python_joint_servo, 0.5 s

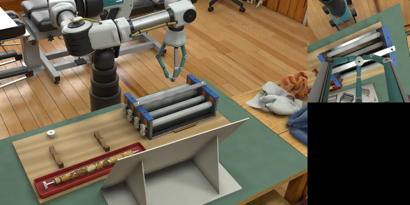R joints 103 15 -81 94 -84 100 -138, 472 72 168, 0 0 -100, 79 61 0, 22, tips 0 -15 198, 15 10 199, -17 10 199. Torso joints 247. Base. Camera 1524 -677 958, -69 44 -58, 51 86 4
arm.servo_j([1.804, 0.270, -1.416, 1.639, -1.465, 1.751, -2.410])
arm.gripper.move(0.022)
arm.move_thumb(0.000, -0.015, 0.198)
arm.move_index(0.015, 0.010, 0.199)
arm.move_middle(-0.017, 0.010, 0.199)
torso.move(0.247)
base.move(0.000, 0.000, 0.000)

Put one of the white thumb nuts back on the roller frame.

arm.servo_j([1.805, -0.042, -1.443, 1.275, -1.519, 1.718, -2.755])
arm.gripper.move(0.007)
arm.move_thumb(0.000, 0.002, 0.193)
arm.move_index(-0.010, -0.002, 0.189)
arm.move_middle(0.009, -0.005, 0.188)
